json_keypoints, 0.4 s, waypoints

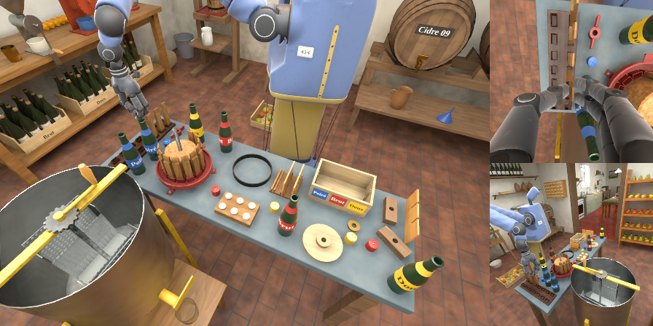R 469 -733 196, 1 3 -100, 26 96 3, 3, tips 0 -13 177, 15 12 178, -15 13 178. Base. Camera 1216 -144 824, -65 -10 -75, -17 99 1
{"arm": {"points": [467.9, -736.2, 315.9, 466.1, -744.2, 195.6, 472.2, -721.7, 196.3], "thumb": [0.0, -13.4, 176.5], "index": [15.2, 11.9, 178.1], "middle": [-15.2, 13.0, 177.9]}, "base": [0.0, 0.0, 0.000]}

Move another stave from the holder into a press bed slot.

{"arm": {"points": [487.5, -716.4, 450.4, 485.7, -723.9, 330.2, 489.6, -704.2, 330.6], "thumb": [0.0, -6.3, 173.8], "index": [15.2, 5.2, 175.3], "middle": [-15.2, 7.8, 176.0]}}
